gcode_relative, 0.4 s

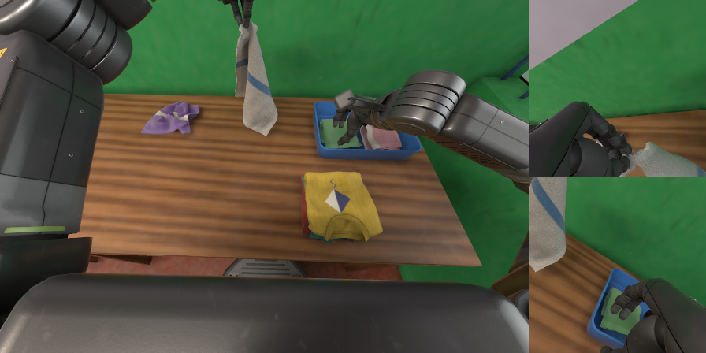R 430 -189 204, 9 11 -99, 100 -5 8, 42, tips 15 18 125, 24 76 126, 6 76 126, -10 40 66, -21 39 59. L 613 61 377, 0 0 -100, -85 -53 0, 0, tips 14 -36 124, 24 -47 125, 6 -47 125, -10 -43 56, -22 -42 51. Base. Camera 81 0 567, 50 1 -87, 2 -100 0

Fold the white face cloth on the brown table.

T1 G91 G1 X-0.1 Y25.7 Z0.1 A7.6 B-4.9 C-9.9 S42.2
T2 G91 G1 X-3.1 Y-4.6 Z1.6 A-0.1 B0.1 C4.9 S0.0
